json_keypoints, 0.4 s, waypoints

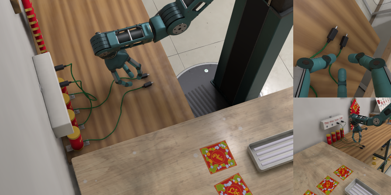R 472 -41 62, -31 49 -82, 19 87 45, 29, tips 0 -23 152, 20 11 153, -20 12 152. Base. Camera 886 696 1479, -26 -40 -88, -84 54 0
{"arm": {"points": [509.2, -99.3, 160.1, 467.4, -62.6, 50.9, 476.8, -19.5, 73.0], "thumb": [0.0, -23.0, 152.5], "index": [19.8, 11.4, 152.6], "middle": [-20.0, 11.5, 152.4]}, "base": [0.0, 0.0, 0.000]}

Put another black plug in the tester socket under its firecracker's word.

{"arm": {"points": [516.3, -84.2, 135.9, 446.9, -88.1, 35.1, 438.9, -42.4, 50.7], "thumb": [0.0, -23.0, 151.8], "index": [20.1, 11.5, 152.7], "middle": [-20.0, 11.4, 152.4]}}
